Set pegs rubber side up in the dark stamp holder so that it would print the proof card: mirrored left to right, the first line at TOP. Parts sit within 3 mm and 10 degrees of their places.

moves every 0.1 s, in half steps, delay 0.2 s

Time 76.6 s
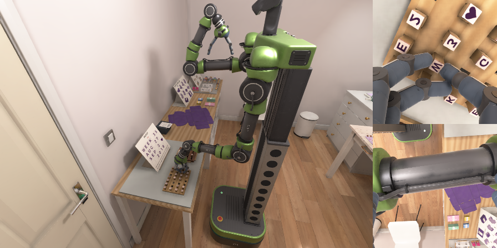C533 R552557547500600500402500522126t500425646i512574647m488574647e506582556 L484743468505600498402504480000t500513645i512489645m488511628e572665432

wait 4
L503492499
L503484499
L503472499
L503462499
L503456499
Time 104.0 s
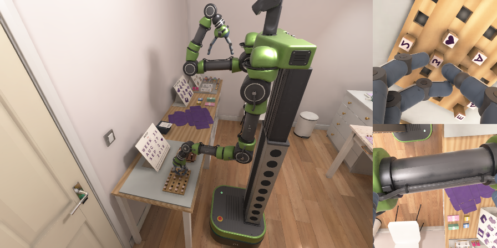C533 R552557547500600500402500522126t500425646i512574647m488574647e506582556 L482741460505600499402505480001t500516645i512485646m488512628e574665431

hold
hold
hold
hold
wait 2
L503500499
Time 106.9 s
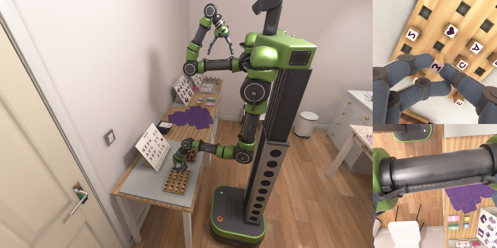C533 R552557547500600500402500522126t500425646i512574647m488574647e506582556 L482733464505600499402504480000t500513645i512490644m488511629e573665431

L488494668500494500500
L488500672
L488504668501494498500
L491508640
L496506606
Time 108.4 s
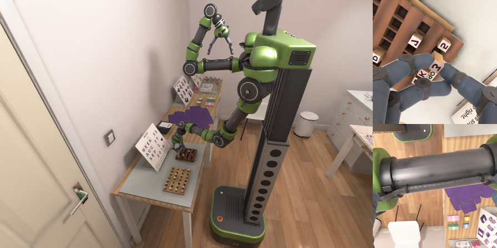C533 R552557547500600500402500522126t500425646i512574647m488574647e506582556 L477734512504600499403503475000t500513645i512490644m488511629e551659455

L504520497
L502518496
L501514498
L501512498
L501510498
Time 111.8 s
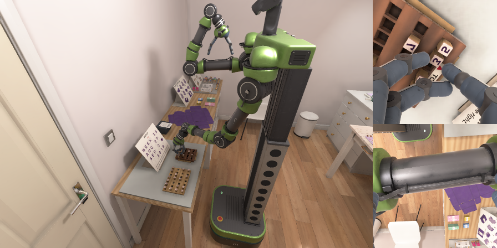C533 R552557547500600500402500522126t500425646i512574647m488574647e506582556 L477737512498600500403498475001t500517645i512486647m488512628e552660455

L490482420499502497500
L485486388500504496500
L482492364500504496500
L483496353500504496500
L482502350498502495500
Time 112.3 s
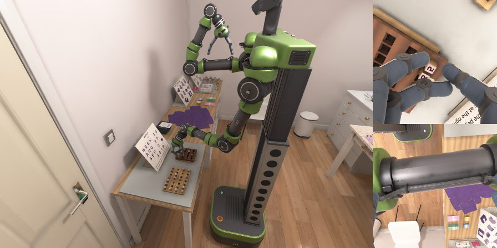C533 R552557547500600500402500522126t500425646i512574647m488574647e506582556 L475734497500600499403500477001t500517645i512486647m488512628e557663445

L482510350498504495500
L482518350498504495500
L484526356
L486524377499502497500
L491522407
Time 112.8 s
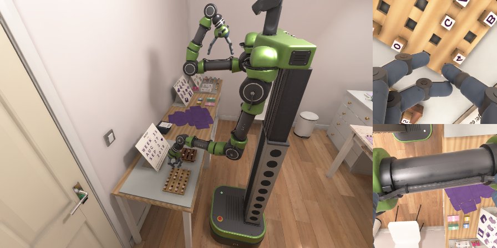C533 R552557547500600500402500522126t500425646i512574647m488574647e506582556 L472736468504600499402504479001t500516645i512486647m488512628e564665435

L496514444
hold
hold
hold
L501498498
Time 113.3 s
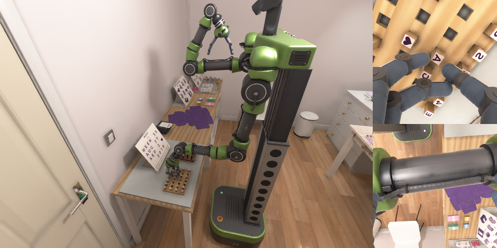C533 R552557547500600500402500522126t500425646i512574647m488574647e506582556 L470739456505600499402505480001t500516645i512486647m488512628e566665433

hold
L501500498
L501510498
L502520501
L502524501
L502524501
hold
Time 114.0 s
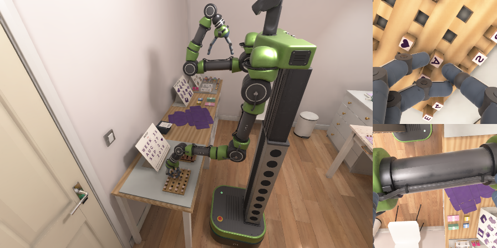C533 R552557547500600500402500522126t500425646i512574647m488574647e506582556 L470741455505600499402505480001t500516645i512486647m488512628e565665434

hold
hold
hold
Lt500496501i500506499
Lt500493498i500507497
Lt500492498i500507498
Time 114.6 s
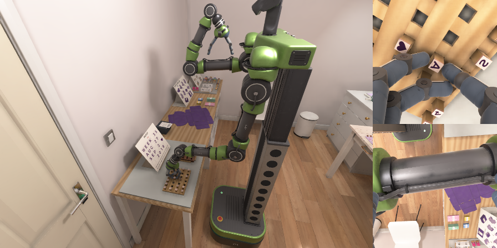C533 R552557547500600500402500522126t500425646i512574647m488574647e506582556 L470743456505600499402504480000t500516646i512487647m488512628e565665434

Lt500490496i500507497
Lt500490496i500507497
hold
hold
hold
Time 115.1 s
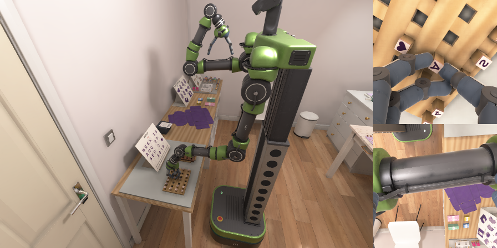C533 R552557547500600500402500522126t500425646i512574647m488574647e506582556 L470743456505600499402504480000t500513645i512489646m488510629e565665434

hold
L503492499
L501484498
L501472498
L503462499
L502456501
L503456504
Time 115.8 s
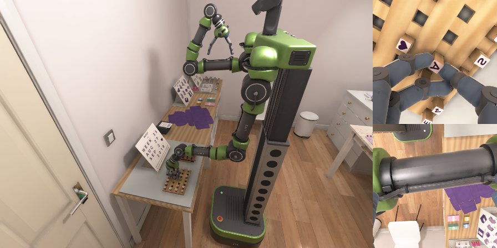C533 R552557547500600500402500522126t500425646i512574647m488574647e506582556 L470741455505600499402504480000t500513645i512489646m488510629e566665433

L507462522
L514468546
L525476586498498499500
L535482622
L544488648500496500500
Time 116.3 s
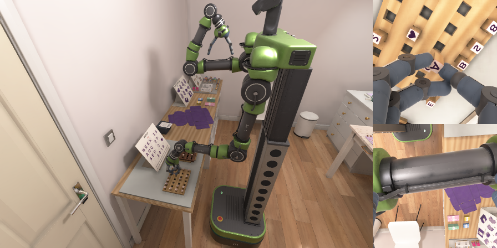C533 R552557547500600500402500522126t500425646i512574647m488574647e506582556 L471734459505600499402504480000t500512645i512489646m488510629e566665434

L547492659
L550496662501496498500
L547498663501496498500
L549500664501496498500
L550502662502496501500
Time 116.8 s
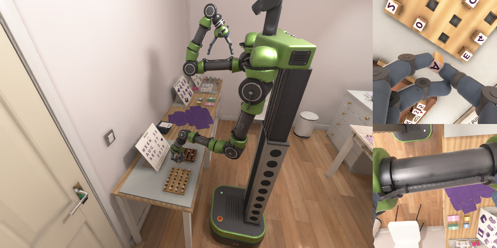C533 R552557547500600500402500522126t500425646i512574647m488574647e506582556 L480732492505600498403504477000t500512645i512489646m488510629e560664442

L550504662502496501500
L548506657502496501500
L540506634501496498500
L531506600
L520502560
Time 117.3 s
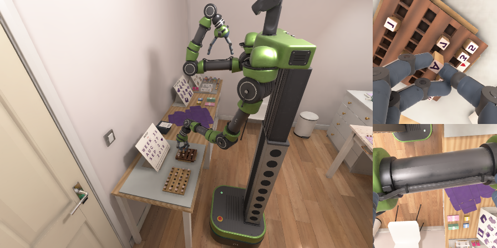C533 R552557547500600500402500522126t500425646i512574647m488574647e506582556 L488733523505600498403504474000t500512645i512489646m488510629e553658460

hold
hold
L503498499502500501500
hold
hold
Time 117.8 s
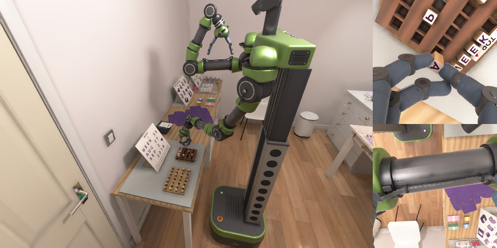C533 R552557547500600500402500522126t500425646i512574647m488574647e506582556 L490734531505600498404505474000t500512645i512489646m488510629e551655466

L501506498
L501514498499498502500
L501522498
L501522498
L501520498
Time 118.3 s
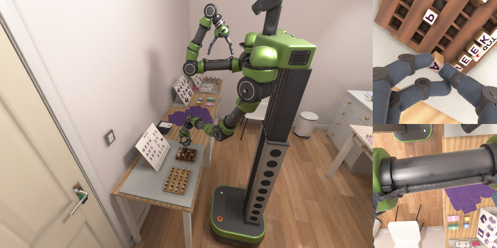C533 R552557547500600500402500522126t500425646i512574647m488574647e506582556 L490735531505600499404504473000t500512645i512489646m488510629e550655467

L502516496
L504514497
L504512497
L503512499
L501512498
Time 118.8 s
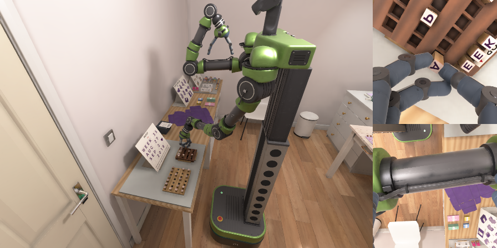C533 R552557547500600500402500522126t500425646i512574647m488574647e506582556 L490739531504600498404504473000t500512645i512489646m488510629e550654468

hold
hold
hold
hold
hold
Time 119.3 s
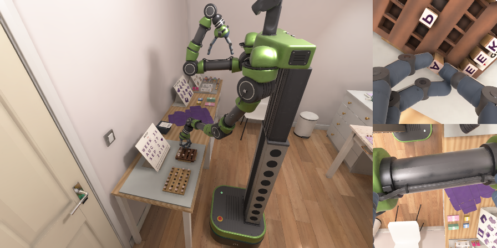C533 R552557547500600500402500522126t500425646i512574647m488574647e506582556 L490741531504600498404504473000t500512645i512489646m488510629e549654468

hold
hold
L502498496
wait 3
L501498498t500502500i500496500
Lt500504500i500497499
Lt500505500i500497499
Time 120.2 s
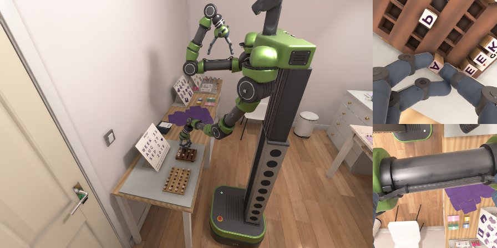C533 R552557547500600500402500522126t500425646i512574647m488574647e506582556 L490741531504600498404504473000t500513645i512489646m488510629e549654468

Lt500501500i500497500
Lt500499500i500499501
hold
hold
Li500500501
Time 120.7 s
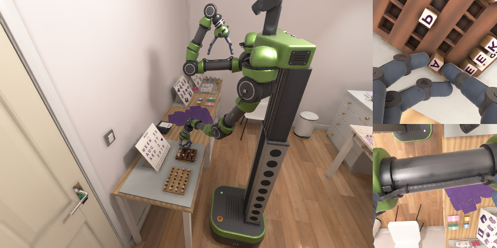C533 R552557547500600500402500522126t500425646i512574647m488574647e506582556 L490741531504600498404504473001t500516645i512485646m488512628e549654468

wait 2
L502490496
L502482496
L502472496
L501468494
L501470478
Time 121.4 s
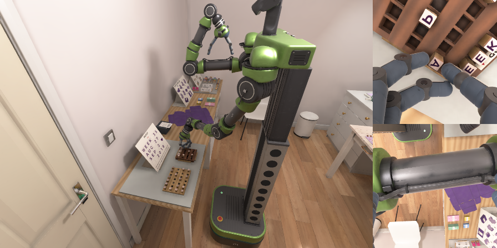C533 R552557547500600500402500522126t500425646i512574647m488574647e506582556 L490739531504600498404504473001t500516645i512485647m488512628e550655467

L498476452
L495482411500502500500
L490488373
L490492348500504500500
L490494336500504500500
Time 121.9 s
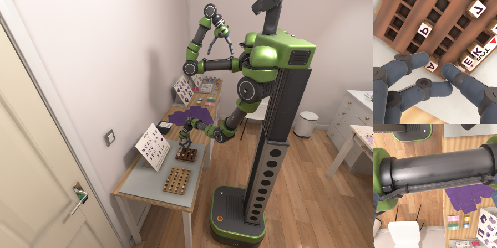C533 R552557547500600500402500522126t500425646i512574647m488574647e506582556 L490734520504600498404504473001t500516645i512485647m488512628e554660457

L490496332500504500500
L490498332500504500500
L489498333
L490498334500504500500
L490498334
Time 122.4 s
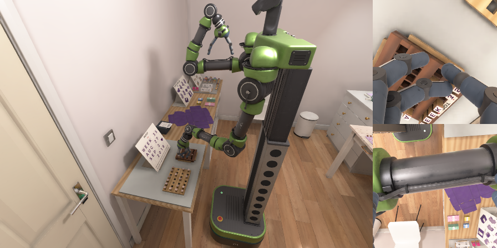C533 R552557547500600500402500522126t500425646i512574647m488574647e506582556 L487734488505600499403505476001t500516645i512485647m488512628e567665436

L490500334
L490504334499504502500
L489510333
L489518333497504501500
L489524341
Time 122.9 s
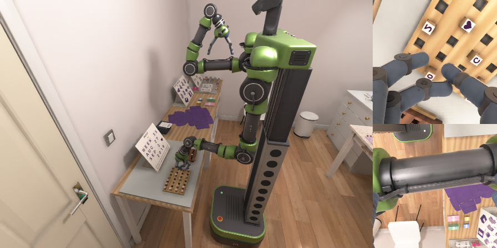C533 R552557547500600500402500522126t500425646i512574647m488574647e506582556 L486734458505600500403505478001t500516645i512485647m488512628e580665428

L492524365498502499500
L493520397
L495512436499502502500
L499506468
hold
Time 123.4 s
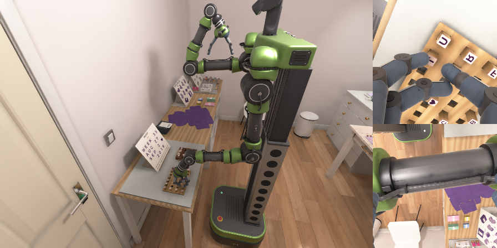C533 R552557547500600500402500522126t500425646i512574647m488574647e506582556 L484738431506600499402506479001t500516645i512485647m488512628e583665430

hold
hold
hold
hold
hold
L501500503
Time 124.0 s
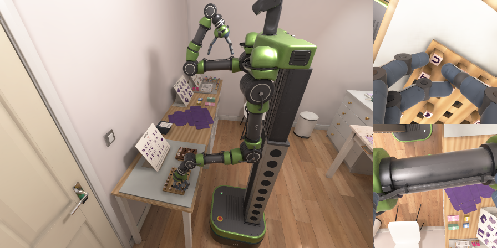C533 R552557547500600500402500522126t500425646i512574647m488574647e506582556 L484739428505600499402505480001t500516645i512485647m488512628e583665431

hold
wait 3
L503508499
L503518499
L503524499
L501524498
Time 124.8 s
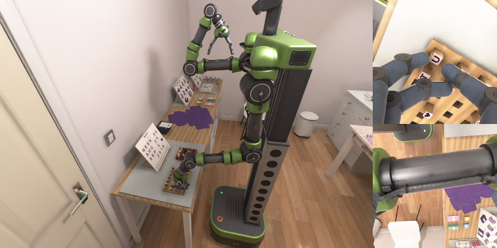C533 R552557547500600500402500522126t500425646i512574647m488574647e506582556 L484740429505600499402505480001t500516645i512485647m488512628e583665430

hold
hold
hold
hold
Lt500495500i500504500
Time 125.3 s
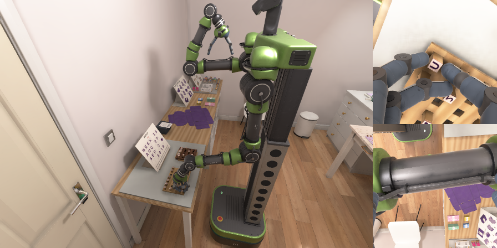C533 R552557547500600500402500522126t500425646i512574647m488574647e506582556 L484743429505600499402505480001t500516645i512485647m488512628e582665431

Lt500493498i500507497
Lt500492498i500507498
L502500501t500492497i500507497
Lt500491496i500507497
hold
hold
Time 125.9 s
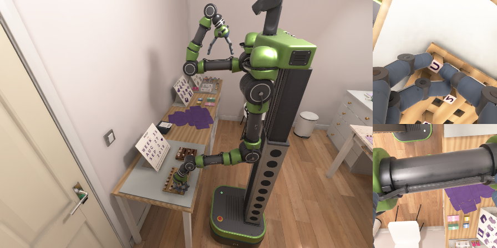C533 R552557547500600500402500522126t500425646i512574647m488574647e506582556 L484743429505600499402505480000t500512645i512489645m488510629e582665431

Lt500492497
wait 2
L503492499
L503484499
L503472499
L503462499
L502456501
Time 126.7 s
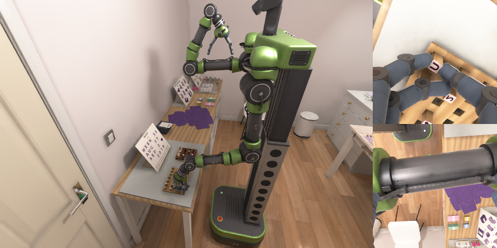C533 R552557547500600500402500522126t500425646i512574647m488574647e506582556 L484742429505600499402505480000t500512645i512489645m488510629e583665431

L502454501500498500500
L502462510500490500500
L502468522500478500500
L503478542500458500500
L502482560500442500500
